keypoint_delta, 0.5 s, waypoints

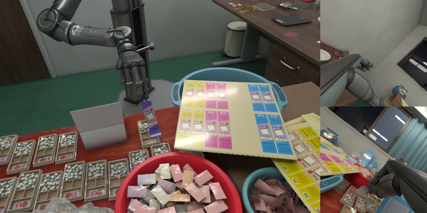R -81 425 591, 14 79 -60, 18 -61 -77, 0, tips 18 48 149, 29 59 149, 8 60 149, -12 51 67, -26 50 61. L 641 260 1380, -6 12 -99, -99 11 7, 114, tips 18 13 147, 25 -124 148, 5 -124 149, -15 -125 145, -33 -123 122. Camera 601, -4 63 78, 100 6 0

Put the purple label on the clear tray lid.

R480570538497501499498501499t501518494i497491496m499492496r499500500l500500500 L500500500500500500500500500
